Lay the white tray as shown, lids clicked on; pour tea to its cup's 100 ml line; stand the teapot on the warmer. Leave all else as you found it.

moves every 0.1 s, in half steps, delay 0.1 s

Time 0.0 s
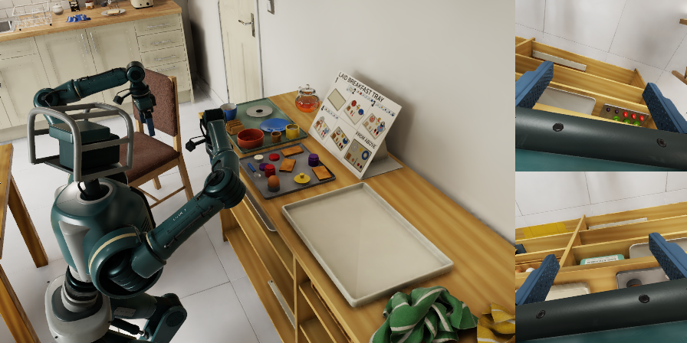C533 R458707556500600499456501590110e469663483 L386691621500600500455500589110e315650600

hold
R500496500 L500496500
R500486500e500486500 L500486500e500486500
R500470500e500470500 L500470500e500470500
R500458500e500458500 L500458500e500458500
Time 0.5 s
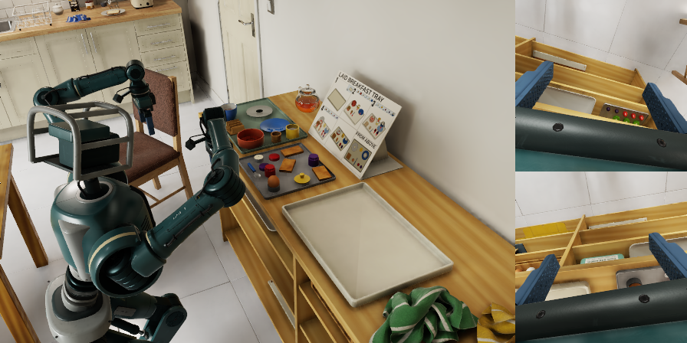C533 R458704556500600499456501590110e469662483 L386688621500600500455500589110e315649600

R500448500e498454500 L500448500e501454498
R500448500e498454500 L500450500e501454498
R500456500e500456500 L500456500e500458500
R500458500e500458500 L500456500e500458500
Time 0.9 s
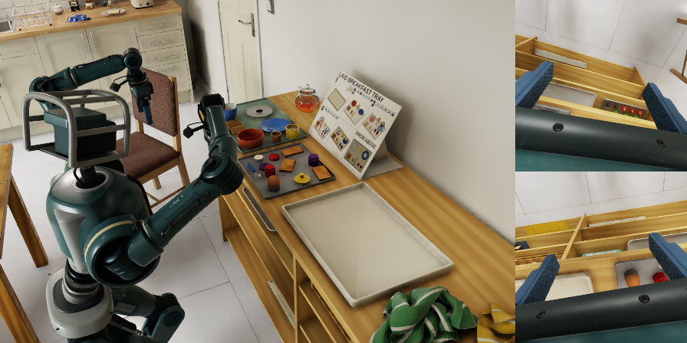C533 R458694556500600499456501590110e468653484 L386678621500600500455500589110e316640600

R500462500e500460500 L500460500e500460500
R500462500e500460500 L500462500e500460500
R500460500e500460500 L500460500e500460500
R500460500e500460500 L500460500e500460500
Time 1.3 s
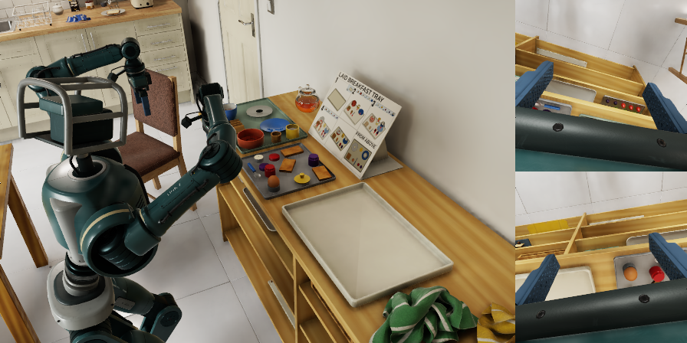C533 R458686556500600499456501590110e468644484 L386670621500600500455500589110e316631600

R500462500e500462500 L500462500e498462500
R500462500e500462500 L500462500e500462500
R500464500e502462500 L500464500e498462500
R500472500e504464499 L500472500e497464503
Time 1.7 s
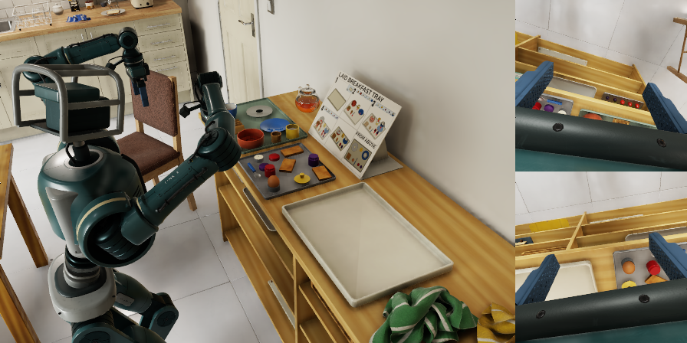C533 R458677556500600499456501590110e468636484 L386661621500600500455500589110e316622600

Re504478499 Le497478503
L500498500
R500500500
hold
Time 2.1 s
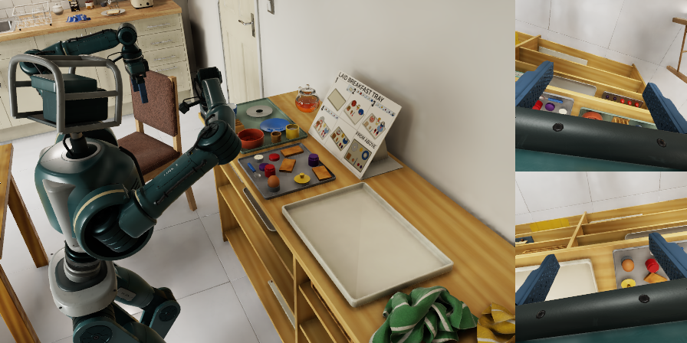C533 R458675556500600499456501590110e469631483 L386658621500600500455500589110e315618601

hold
hold
L499500502
L495504505500498498500
L490508511497494497500
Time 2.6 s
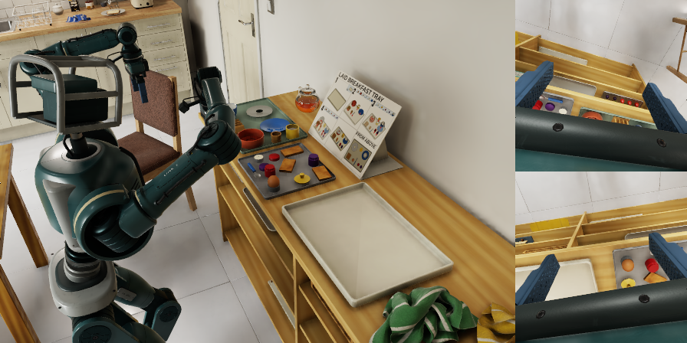C533 R458674556500600499456501590110e469631483 L386658621500600500455500589110e315618600

L488514518494490493500e483528515
L483520523492488492500e478542520
L482530525489488490500e475550523
L482538527489486490500e476558527
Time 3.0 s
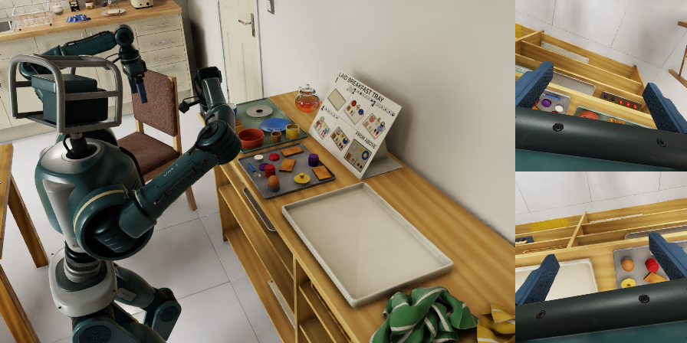C533 R458674556500600499456501590110e469631483 L383661625505600496450506586110e312623603

L488546528487486491500e479568532
L494554524485488491500e487576536
L504560522483488492500e495580538
L517564516484492494500e507582542
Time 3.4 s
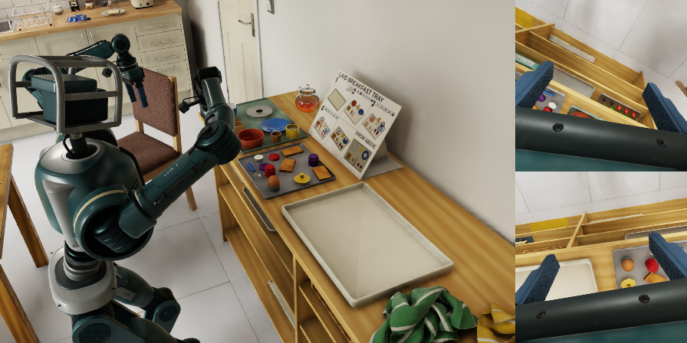C533 R458674556500600499456501590110e469631483 L381669630512599489443516581110e307638610

L531566509484496496500e520582545
L544564501487500497500e535580547
L555560496490502501500e547570546
L565554489492506502500e559560547
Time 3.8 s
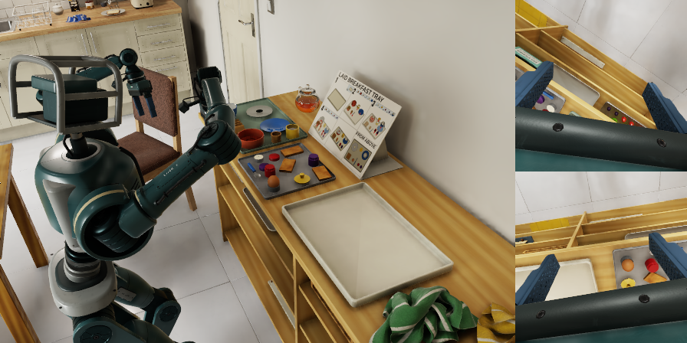C533 R458674556500600499456501590110e469631483 L387685632517596476441529575110e311655619

L572546482497508505500e569550542
L575534477503510505500e576538538
Re500500500 L574526475506512507500e581524533
L572516475510514508500e582510529
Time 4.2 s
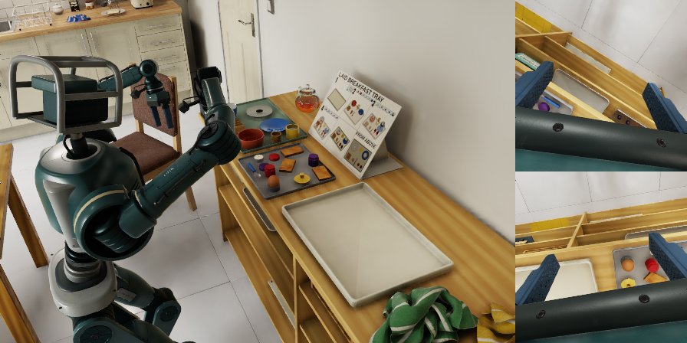C533 R458674556500600499456501590110e469631483 L402694629513596473444529578110e325666628

Re500498500 L570506476516512506500e582494522
Re500502500 L564502475518510508500e574484516
L553496480520510505500e567482510
L546492484518508506500e559478506
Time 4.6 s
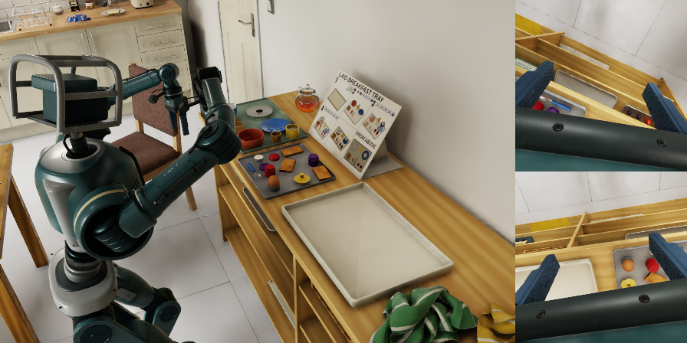C533 R458674556500600499456501590110e469631483 L416697624505598483450518585110e342666633

L538492488517506504500e548474502
L529492493515504502500e539478500
L521492495513504503500e527482499
L514494497509502502500e520488499
